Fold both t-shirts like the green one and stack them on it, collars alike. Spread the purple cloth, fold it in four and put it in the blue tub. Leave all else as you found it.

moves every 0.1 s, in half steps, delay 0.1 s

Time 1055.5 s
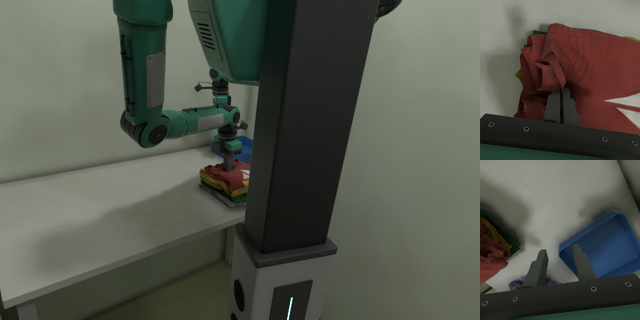C523 R487604595503600500480500598038e557539536 L500633538508599506562500422002e445567457

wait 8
L500494498
L500488498
L496482500498500498500
L494480503496500497500
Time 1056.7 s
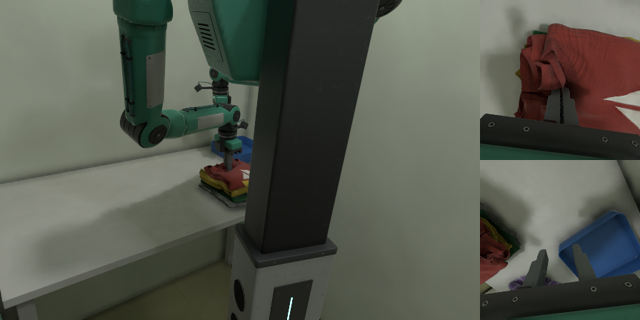C523 R487604595503600500480500598038e557539536 L499631538509599506562499422002e445567457

L495478505493502495500
L493478505493502495500
L489478507491502493500
L487482508489502491500
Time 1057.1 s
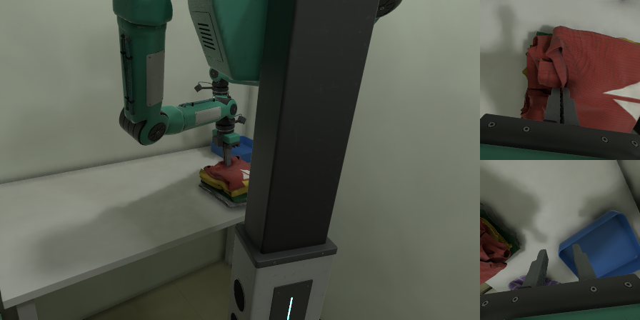C523 R487604595503600500480500598038e557539536 L498627540513599500561492421002e444566459

L485486510489500491500
L485492510489500491500
L487498510489502491500
L487502510489502491500
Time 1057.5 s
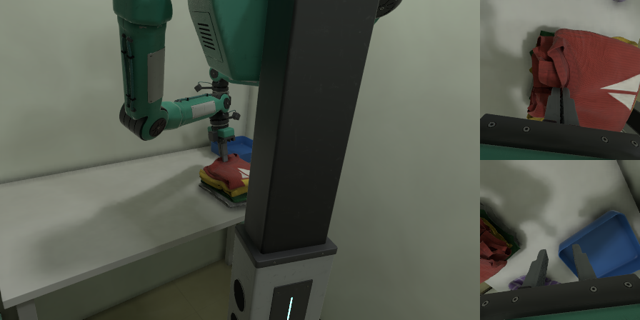C523 R486604595503600500480500598038e557539536 L495625542520598492559481422002e443564463

L489504507491502493500
L493504505493500495500
hold
hold
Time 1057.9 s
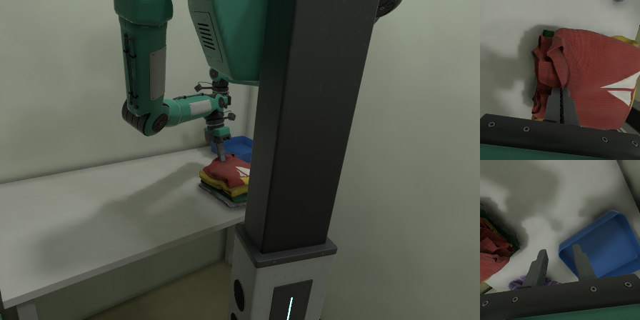C523 R486604595503600500480500598038e558539536 L493626544524596486558475423002e443562466

hold
hold
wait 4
L498502498500502500500
L496508500
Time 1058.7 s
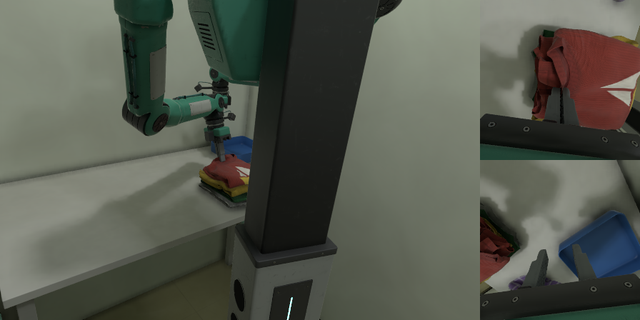C523 R487604595503600500480500598038e558539536 L493626544524596486558475423002e443562466

L496510502
L496508500500500500510
L494504503502500502507
L495500505504500503506
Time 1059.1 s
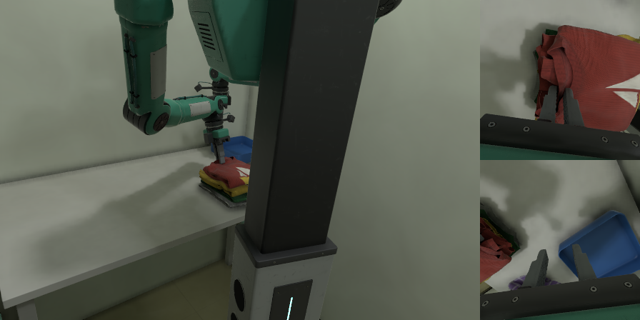C523 R487604595503600500480500598038e558539536 L492628545523596486558475422012e444562467

L495498505507500505500
L495498505507498505508
L495498505507498505500
L495498505507500505508
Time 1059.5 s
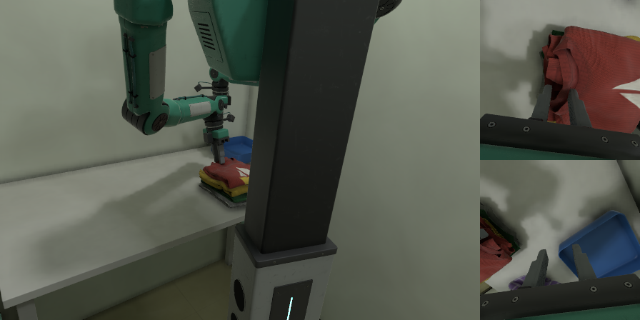C523 R486604595503600500480500598038e558539536 L491629546520598491559480422026e443562467

L495498505506500503500
L495496505506498503500
L491494509507498505500
L488490514505500505503
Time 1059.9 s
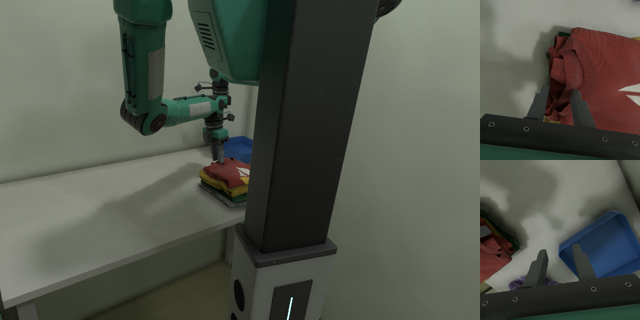C523 R487604595503600500480500598038e558539536 L489628548516599496560487421034e442562466

L484482516505496505500
L484474516507492505500
L486468514507482505500
L487464512507474505500
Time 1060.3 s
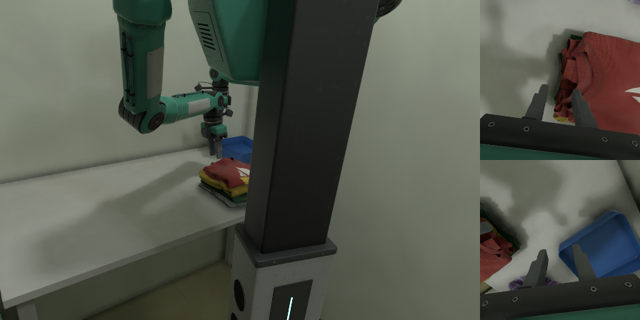C523 R487604595503600500480500598038e558539536 L486624552513599500564492424037e441561467

L493464507507472505500
L496468500505472505500
L498472498502474504500
L498472500502474504500
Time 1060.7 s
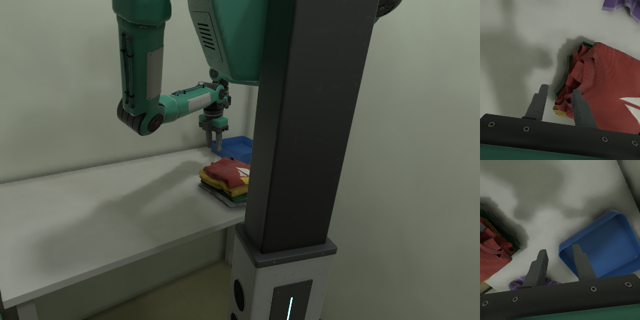C523 R487604595503600500480500598038e558539536 L485617553508599506579497438037e441562465

L498476500500474504500
L500480498500476504500
L500486496500482502500
L500490496500488502500
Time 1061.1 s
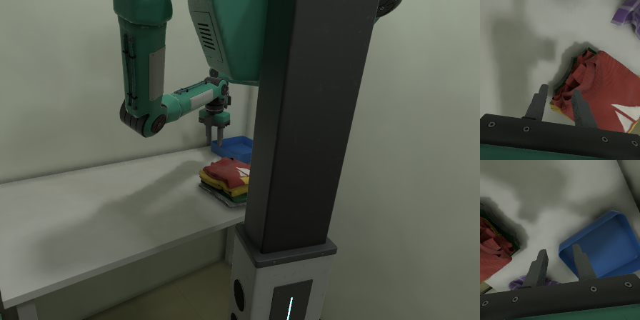C523 R487604595503600500480500598038e558539536 L484612553504600508589500455037e443563464

L498494498498492500500
L500496498
L500498498500500500500
hold
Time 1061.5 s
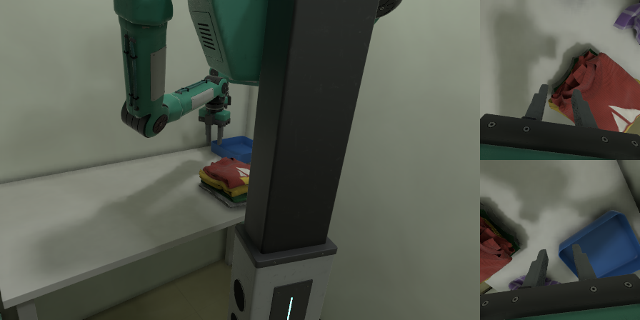C523 R487604595503600500480500598038e558539536 L484612553504600507591500458037e443563465

B500500499
B504498489
B510494473
B517491456
